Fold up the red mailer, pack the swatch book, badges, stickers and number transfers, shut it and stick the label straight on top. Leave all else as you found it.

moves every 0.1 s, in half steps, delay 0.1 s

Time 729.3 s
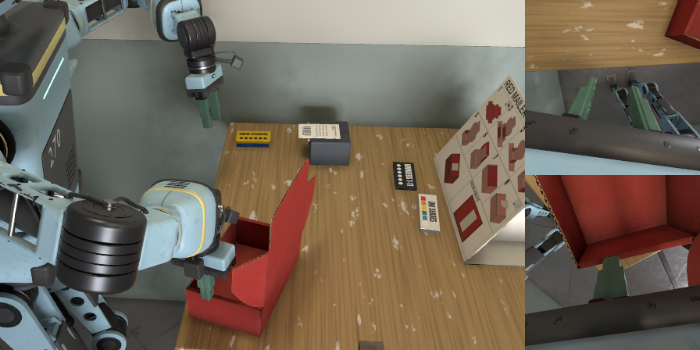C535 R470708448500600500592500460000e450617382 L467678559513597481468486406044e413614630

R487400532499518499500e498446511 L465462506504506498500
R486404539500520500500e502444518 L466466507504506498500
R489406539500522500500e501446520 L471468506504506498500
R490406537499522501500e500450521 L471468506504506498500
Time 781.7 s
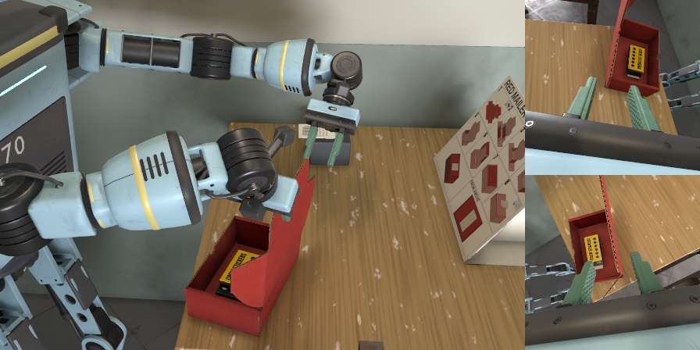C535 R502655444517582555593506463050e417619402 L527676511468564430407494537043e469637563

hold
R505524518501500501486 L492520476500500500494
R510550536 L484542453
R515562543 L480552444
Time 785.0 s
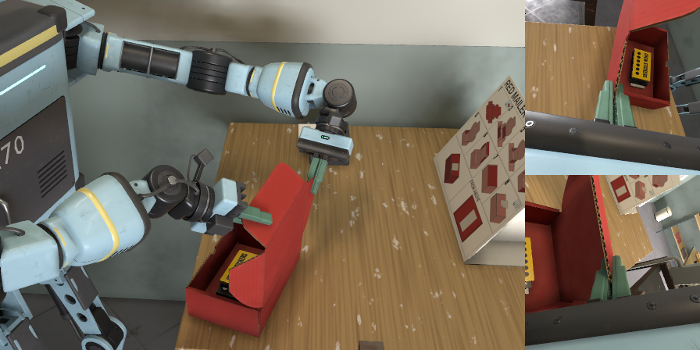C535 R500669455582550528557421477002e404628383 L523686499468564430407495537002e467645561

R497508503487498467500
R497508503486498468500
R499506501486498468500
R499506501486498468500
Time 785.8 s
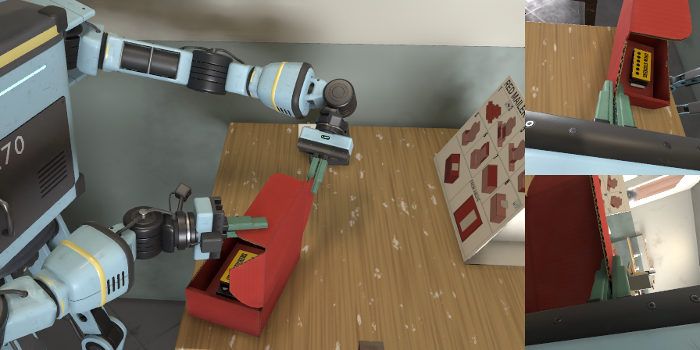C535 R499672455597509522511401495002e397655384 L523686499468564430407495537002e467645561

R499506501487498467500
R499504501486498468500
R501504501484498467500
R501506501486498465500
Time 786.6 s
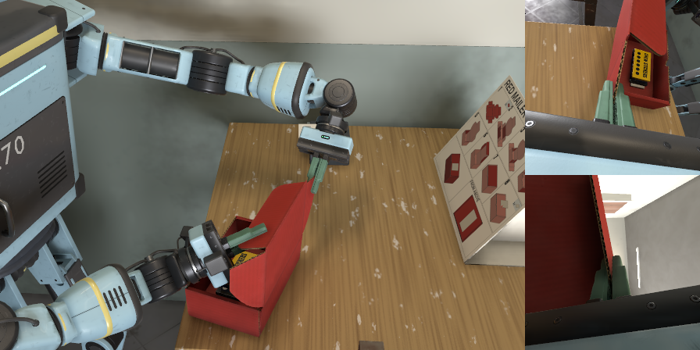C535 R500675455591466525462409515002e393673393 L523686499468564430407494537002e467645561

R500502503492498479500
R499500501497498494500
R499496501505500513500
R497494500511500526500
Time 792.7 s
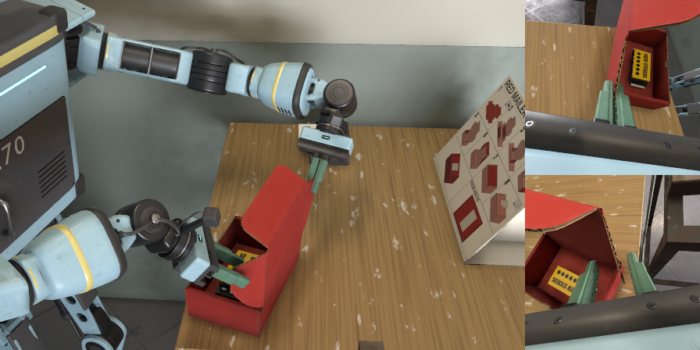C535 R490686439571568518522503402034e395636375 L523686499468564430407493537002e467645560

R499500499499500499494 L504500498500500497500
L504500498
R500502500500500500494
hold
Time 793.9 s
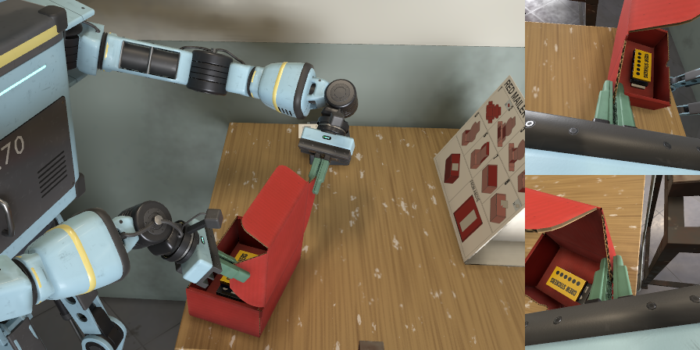C535 R490686438572568517521503402003e396636376 L524686499468564430407494537002e467644559

R497500506499506499500 L494502500501482499500e488522570
R498500509499508499500 L489502503500476497500
R496500510499510499500 L485502505500472497500
R496500510497512497504 L483502504500468497500
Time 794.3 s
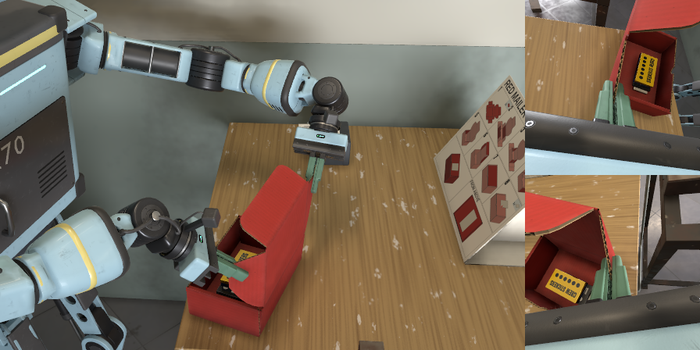C535 R489686439573567513516502401002e396637376 L523686499479564426403496524002e465648571

R496500510497514497500 L483502501500466497500
R496500510499514499500 L483502501500464497500
R496500510499512499500 L483504501500464497500
R496500510497512497500 L482504499500464497500
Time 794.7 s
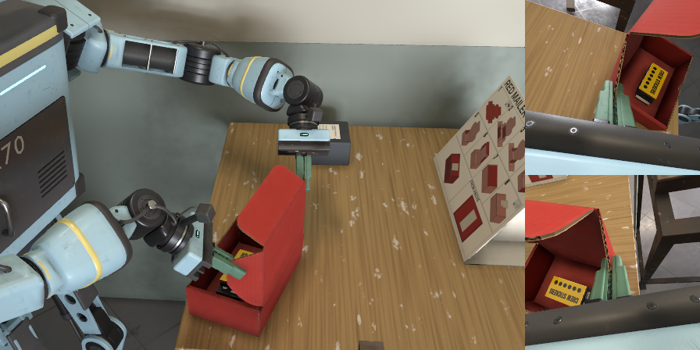C535 R488687440576565504504501400002e398640379 L519686500502564424400499497002e458652588

R496500510497514497500 L483504498500466497500
R496498510500514497500 L483504498500466497500
R499498510500512497500 L483506498500466497500
R499500510498512496500 L484506497500466497500e490488523
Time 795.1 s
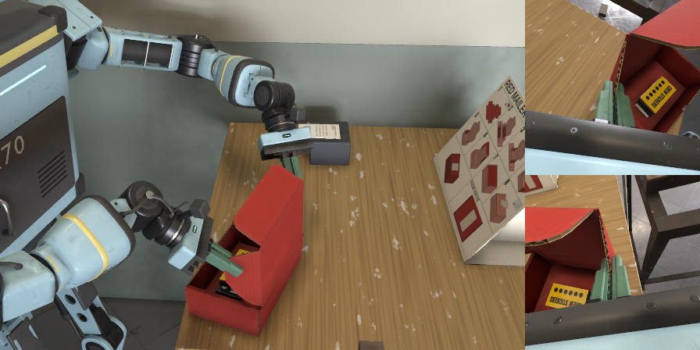C535 R487687442577563494493500400002e400643382 L516686500524563426405501470002e453651599

R498500509498514496500 L486506495500464497500
R498498509500514497500e516500518 L484506494499464499500
R499498510499512499500 L486506495499466499500
R499498510500512497500 L487506494499466499500
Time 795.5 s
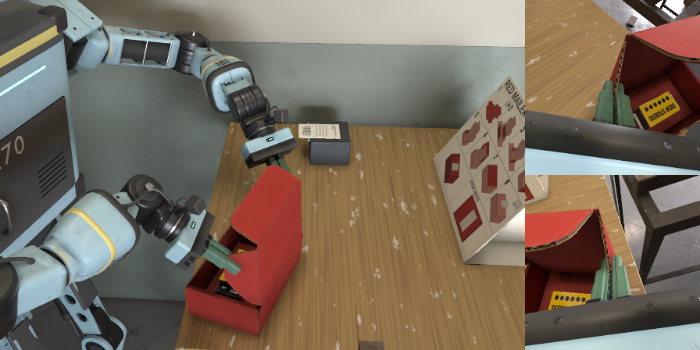C535 R487687443578561485481499402002e403644386 L512686499545561435417502445002e450651603

R498500509500514497500 L487504491499466499500
R498498509500514497500 L487504491499466499500
R499498510498512496500 L490504491497466497500
R499500510500512494500 L491504492497464497500
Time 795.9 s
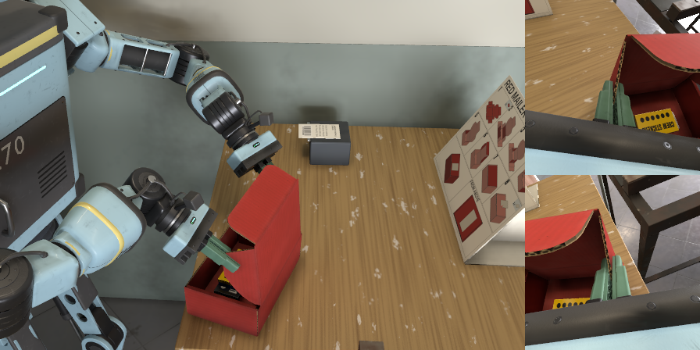C535 R486687444577560475470499405002e406646390 L509686498561559448435502424002e449658600

R499500510501512496500 L491504489497464497500
R499498510500512497500 L491504489497466497500
R499498510498512496500 L494504489497466497500e505532450
R499500510500512494500 L494504489496466496500e505530447
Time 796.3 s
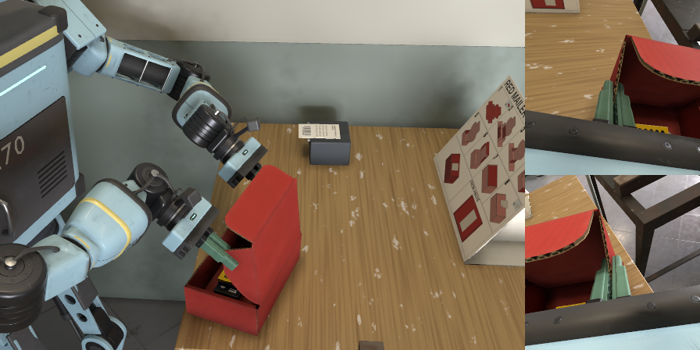C535 R486688446575557467460500408002e409649395 L507687496574557465458500409002e449666591

R495504509497508489500 L490506493495476490500
R488508511493502481500 L485512502492490482500
R484510512490500475500 L483514506490498475500
R482512511489498474500e498516509 L482516508490500472500
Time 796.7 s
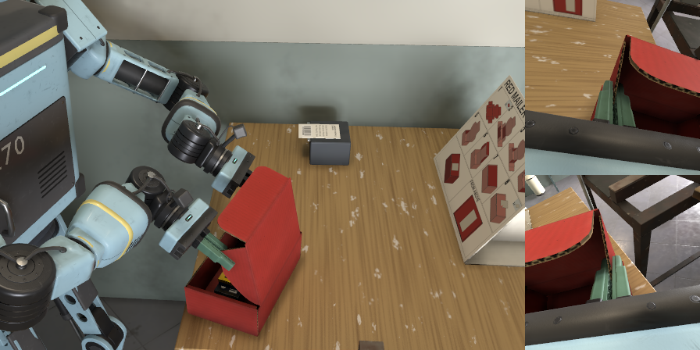C535 R484689447578548461454502411002e410652399 L504688496584548474471497404002e448672585

R482514511489498474500e499516510 L483518506492500474500
R483514509489498474500 L485518505492500474500
R485516511489498474500 L485520505492500474500
R485516511489498474500 L485520505492500474500
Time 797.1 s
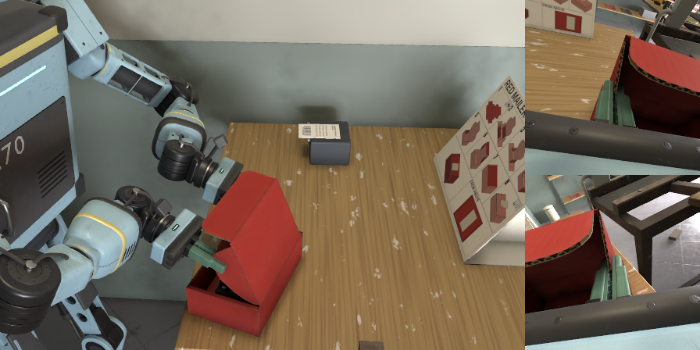C535 R480693449586529458455503411002e409656401 L500692497591528471471495404002e441678589

R486516509489498474500 L487520505492500474500
R486518509490498475500 L487522505492500474500
R488520508490498475500e500522524 L489522503492500474500e479518500
R489520509490498475500e494528524 L489524503493500475500
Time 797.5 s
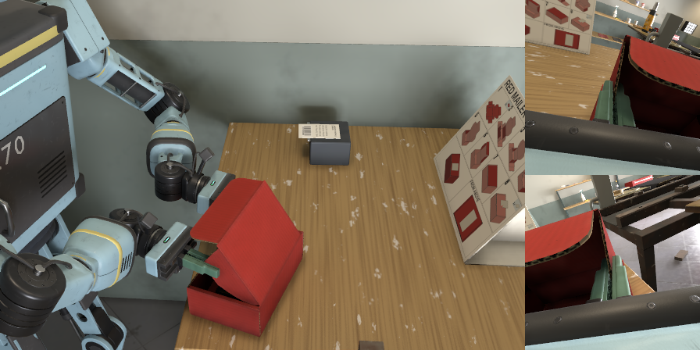C535 R477696450589508456456504410002e408662405 L497696498595508469470494405002e434683591

R492514509493498481500e490528518 L493516502495500482500
R495506506 L496508499
hold
hold
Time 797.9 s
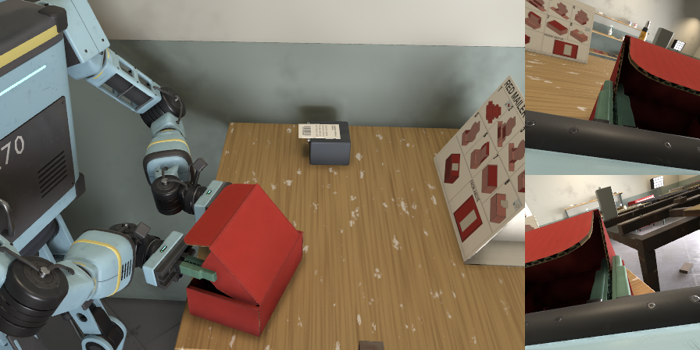C535 R476699451590497456456506410002e407667408 L496698499595497469469493405002e431685591

R499502504499498499540
R497500506499498499540
R496500504500498500540 L501502499
R492500503500498500527
R458502519e479532500
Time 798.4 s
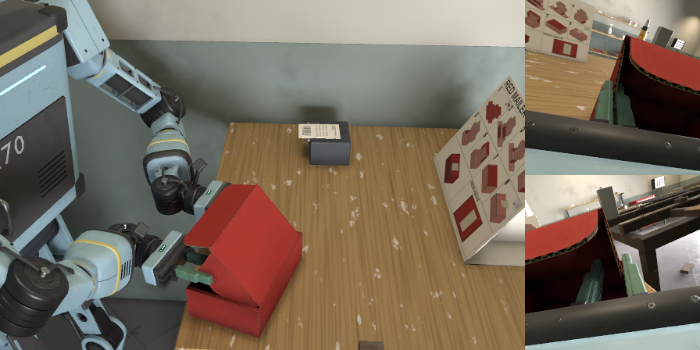C535 R475699451590497456457505410034e407667408 L496698499595497469469493405002e431685591

R427504533500500503538e458558502
R443498518501500514500e460544488
R476490494500500527500 L501502501501498499500
R492490482499498534500
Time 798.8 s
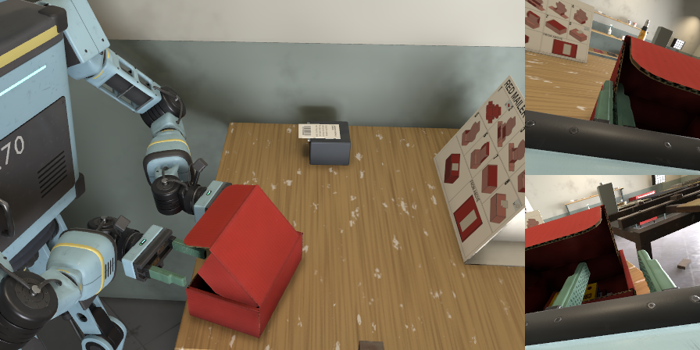C535 R464699456590502457457504410075e400675407 L496698499595497469468493405002e431685591

R493488481500498535500
R492490482500498535500
R492490482500496535500e501474472
R492488482500496535500
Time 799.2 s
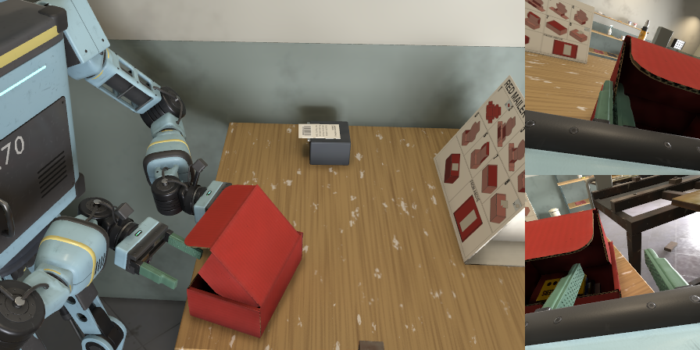C535 R462696452587525458459492409084e399671400 L496698499595497469469494405002e431685591

R492488482500498535500
R492490482497496536500 L500500500
R494488483497494536500
R498488485499490534500e503468476
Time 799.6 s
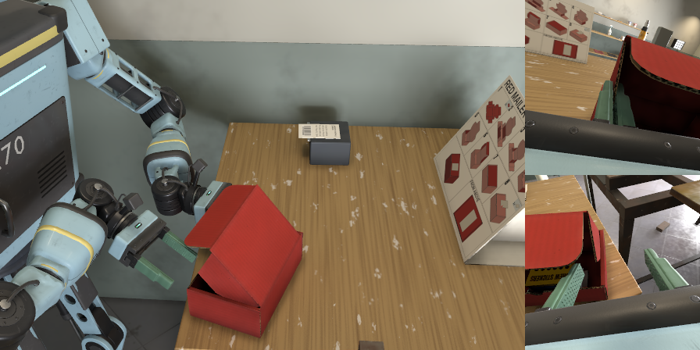C535 R460694448579548461466481408084e399666394 L496698499595496469469494405002e431685591

R499490486500486533500
R502490486499484531500
R504490487497482530500
R506490487499478528500
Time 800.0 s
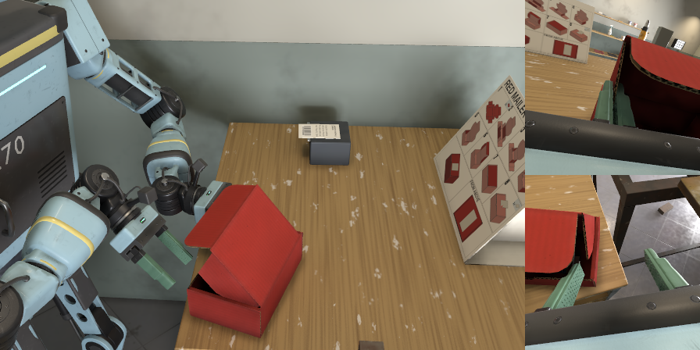C535 R460691445568566468481474405084e399659389 L496698499595497469469494405002e431685591

R508492491500476527500
R509492490498476526500
R511490491498474523500
R511490491498474523500
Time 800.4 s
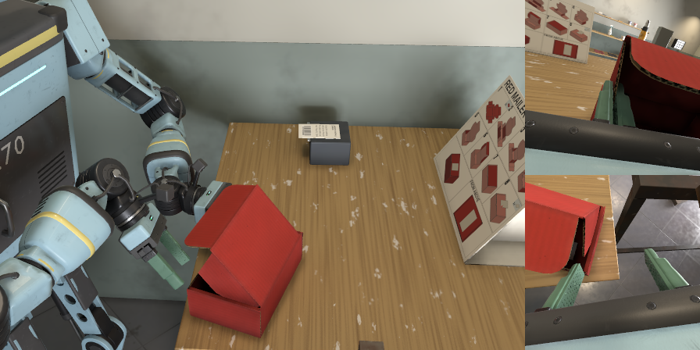C535 R461689442558579478504471405084e398653384 L496698499595497469469494405002e431685591

R511492491500474524500
R510490492500472524500e502468489
R510488492498472523500e505466491
R510486492500472521500
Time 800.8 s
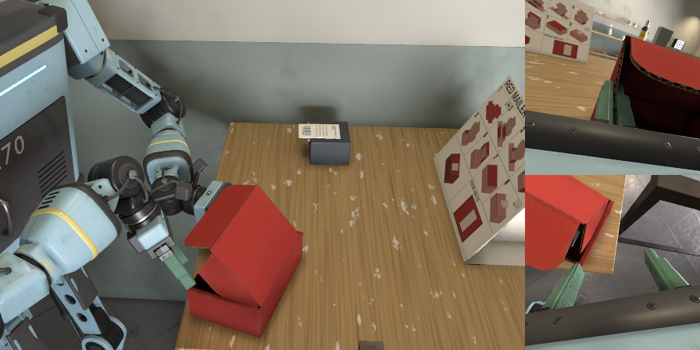C535 R464687441546588489529473408084e398647381 L496698499595497469469494405002e431685591

R510482495498472520500
R510478498497470519500
R511474502497470519500
R513468504497470516500
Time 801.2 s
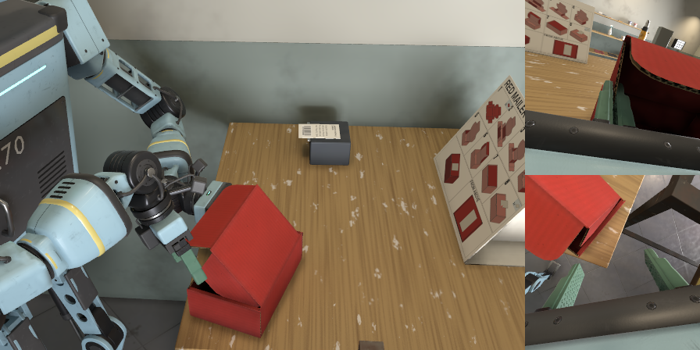C535 R466683440534594496553478418084e400641381 L496698499595497469469494405002e431685591

R512462508495468512500
R512462514495466512500
R515462519495466512500
R522472541492470509500
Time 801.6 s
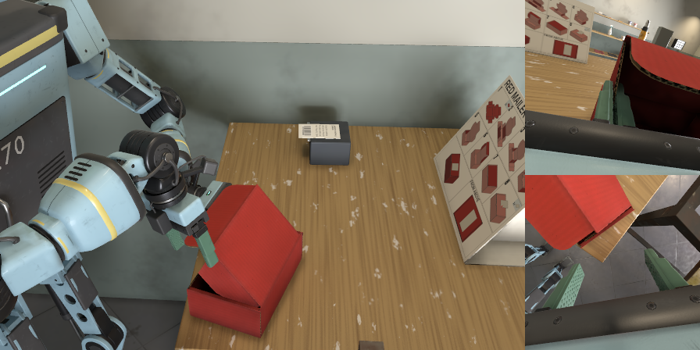C535 R468675441524597500573482434084e405635385 L496698499595497469469494405002e431685591

R527484565490476508500
R531496585489482506500
R533504592489488503500
R534508596492488503500e546484598
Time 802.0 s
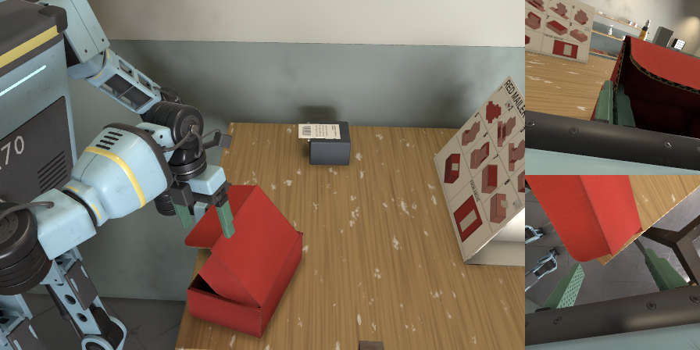C535 R474671455518598498586484451084e415630398 L496698499595497469469494405002e431685591

R533512595493490505500
R534522593496490504500
R535526586499492504500
R521518551500496503500
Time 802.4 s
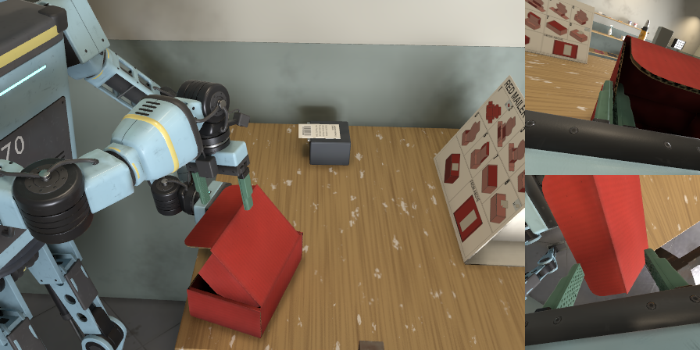C535 R481675476514599494590485459084e424628421 L496698499595497469469494405002e431685591

R506506517
hold
hold
R497522500505498507503
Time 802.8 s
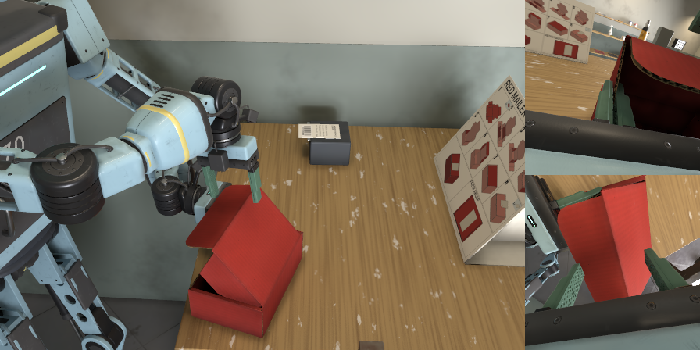C535 R484677483513599494591486461084e425629430 L496698499595497469469494405002e431685591

R493546502506496514500
R492554500506496517495
R492548500508498515500 L501500499500500500540
R494530500505498510500 L501496499500500500540
